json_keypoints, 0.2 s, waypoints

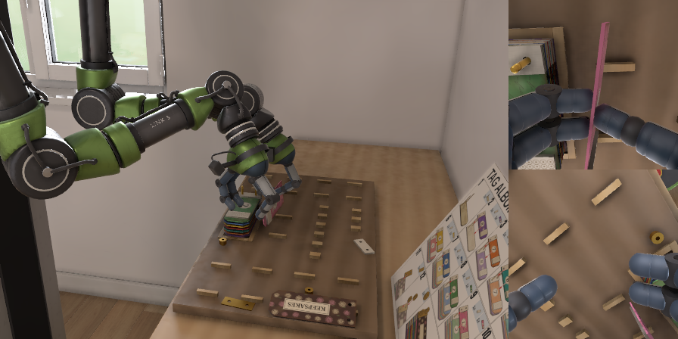R 442 43 131, 0 0 -100, -84 54 0, 50, tips 0 -35 131, 12 33 132, -12 33 132. L 463 237 82, 0 0 -100, 99 -12 0, 0, tips 0 8 129, 12 -7 130, -12 -7 130. Base. Camera 638 -836 583, -19 91 -37, 98 21 1
{"right": {"points": [441.8, 42.7, 251.3, 471.7, 24.1, 131.3, 412.5, 62.2, 131.3], "thumb": [0.0, -34.6, 131.0], "index": [11.5, 33.0, 132.4], "middle": [-11.5, 32.8, 132.2]}, "left": {"points": [462.8, 237.4, 201.9, 473.1, 236.0, 81.9, 453.2, 238.4, 81.8], "thumb": [0.0, 7.9, 128.8], "index": [11.5, -7.2, 129.9], "middle": [-11.5, -7.5, 130.2]}, "base": [0.0, 0.0, 0.000]}

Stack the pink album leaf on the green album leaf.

{"right": {"points": [441.7, 42.7, 251.3, 471.8, 24.0, 131.3, 412.2, 62.3, 131.3], "thumb": [0.0, -34.8, 131.0], "index": [11.5, 33.3, 132.5], "middle": [-11.5, 33.1, 132.3]}, "left": {"points": [467.5, 279.1, 205.9, 480.8, 278.6, 86.2, 460.5, 280.0, 85.7], "thumb": [0.0, 3.8, 125.9], "index": [11.5, -4.4, 128.7], "middle": [-11.5, -4.6, 129.0]}}
